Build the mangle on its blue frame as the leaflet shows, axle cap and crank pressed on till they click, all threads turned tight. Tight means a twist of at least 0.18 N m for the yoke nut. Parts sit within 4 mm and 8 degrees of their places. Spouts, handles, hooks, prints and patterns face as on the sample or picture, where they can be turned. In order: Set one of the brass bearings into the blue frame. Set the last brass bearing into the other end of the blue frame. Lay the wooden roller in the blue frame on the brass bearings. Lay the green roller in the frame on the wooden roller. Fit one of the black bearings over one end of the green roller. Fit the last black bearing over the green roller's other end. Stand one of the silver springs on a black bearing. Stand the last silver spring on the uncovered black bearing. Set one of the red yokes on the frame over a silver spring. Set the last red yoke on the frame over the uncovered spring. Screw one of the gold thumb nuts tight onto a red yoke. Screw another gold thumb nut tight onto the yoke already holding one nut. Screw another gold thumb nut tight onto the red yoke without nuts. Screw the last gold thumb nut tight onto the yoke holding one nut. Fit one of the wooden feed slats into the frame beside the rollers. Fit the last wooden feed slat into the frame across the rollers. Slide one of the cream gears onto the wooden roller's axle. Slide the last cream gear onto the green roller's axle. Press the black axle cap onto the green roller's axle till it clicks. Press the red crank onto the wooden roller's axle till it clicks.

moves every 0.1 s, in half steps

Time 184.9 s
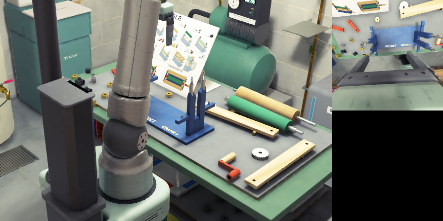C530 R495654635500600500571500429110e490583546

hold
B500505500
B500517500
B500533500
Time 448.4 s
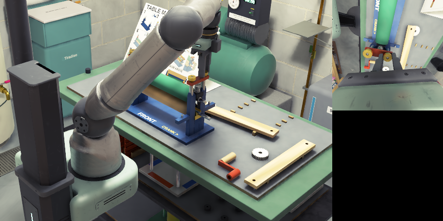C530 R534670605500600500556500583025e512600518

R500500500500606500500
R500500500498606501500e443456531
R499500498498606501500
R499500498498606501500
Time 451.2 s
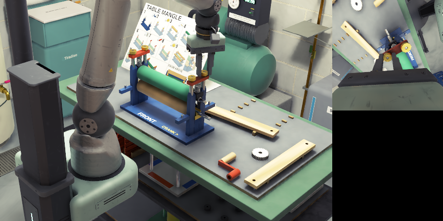C530 R534671605500600500405500469024e474580545

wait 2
R500500500500506500500
R500500500500514500500
R500500500500516500500
hold
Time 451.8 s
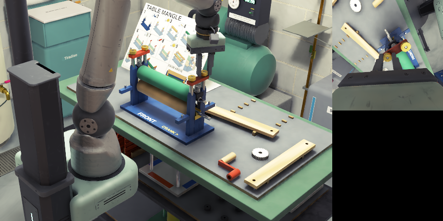C530 R534671605500600500404500473024e474580545

hold
R500500500500506500510
hold
hold
hold
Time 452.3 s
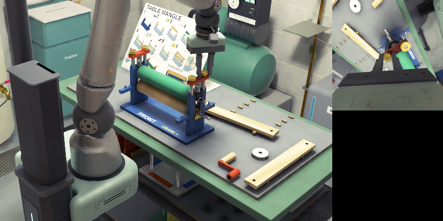C530 R534671605500600500403500474024e474580545

hold
hold
hold
hold
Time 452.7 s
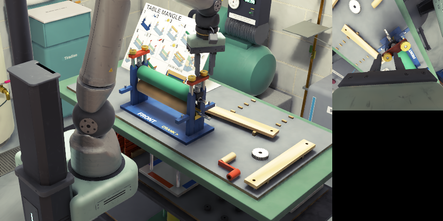C530 R534671605500600500403500476034e474580545

R502480499500500500528
R511460494
R538456477500512500500
R569462458500526500500
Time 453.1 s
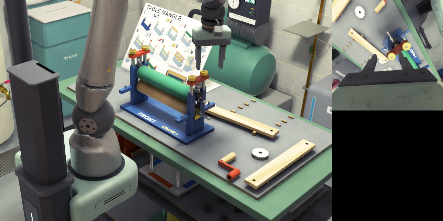C530 R540663602500600500402500482062e473579545

R590484446500532500500
R595508442500534500500e567516477
R596528441500534500500e574522474
R595538442500534500500
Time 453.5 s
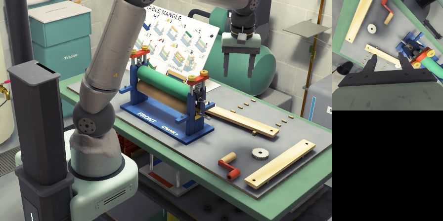C530 R561665589500600500400500508062e487583540

R590548446500534500500
R587558448500534500500
R581566451499534498500
R576574454499532498500e568540486
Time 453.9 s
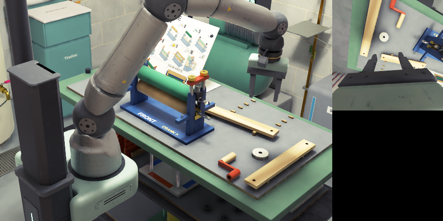C530 R580679577499600500406500534062e503590538

R572580458500532497500e567544485
R569586458502534499500
R560590462500534500500
R553592467499532498500
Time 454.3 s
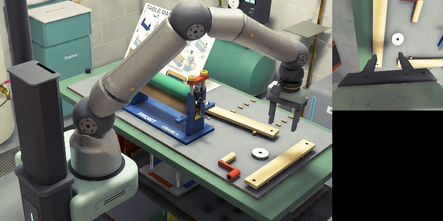C530 R593696569499600500416499555062e518601536

R546586474499530498500
R535572480500524497500e542542497
R523552487502516499500
R515532490500512500500
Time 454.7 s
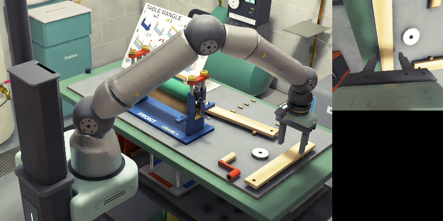C530 R602713564499600500429499570062e527611535

R507516497
hold
hold
hold
hold
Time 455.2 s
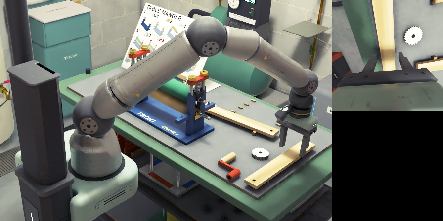C530 R602714564500600500430500571062e528612536

hold
hold
R500514500
R501526502
R501530502
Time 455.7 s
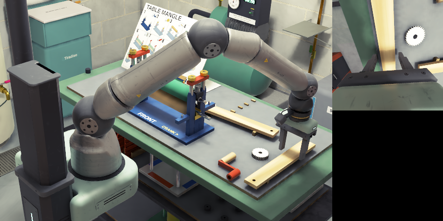C530 R602718564500600500430500571062e529613536

R501524502
R500514500
hold
hold
hold
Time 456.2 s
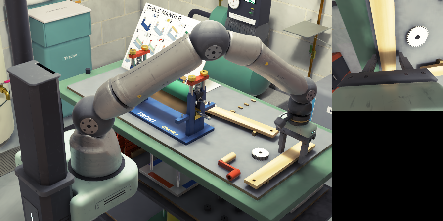C530 R602720564500600500430500571062e530614536

R500500500500500500460
R500500500500500500460
R500500500500500500460
R500500500500500500490
R500500500500500500490
R500500500500500500490
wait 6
Re493490526
